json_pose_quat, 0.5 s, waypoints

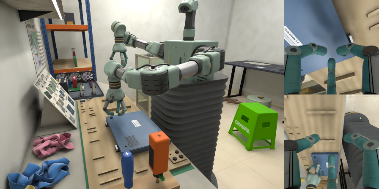R 351 -293 277, 0 0 -100, -86 52 0, 60, tips 0 -38 146, 33 19 147, -33 19 147. L 476 35 78, 1 0 -100, 100 2 1, 23, tips 0 20 132, 17 -10 132, -17 -10 132. Base. Camera 659 809 467, -37 -87 -33, -92 39 0
{"right": {"position": [0.351, -0.293, 0.277], "rotation": [0.001, -0.492, 0.870, 0.001], "gripper": 0.060, "thumb": [0.000, -0.038, 0.146], "index": [0.033, 0.019, 0.147], "middle": [-0.033, 0.019, 0.147]}, "left": {"position": [0.476, 0.035, 0.078], "rotation": [0.003, 0.699, 0.715, 0.001], "gripper": 0.023, "thumb": [0.000, 0.020, 0.132], "index": [0.017, -0.010, 0.132], "middle": [-0.017, -0.010, 0.132]}, "base": [0.000, 0.000, 0.000]}

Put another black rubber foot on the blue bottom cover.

{"right": {"position": [0.351, -0.292, 0.277], "thumb": [0.000, -0.038, 0.147]}, "left": {"position": [0.400, 0.219, 0.080], "rotation": [0.004, 0.653, 0.758, 0.000], "gripper": 0.024}}
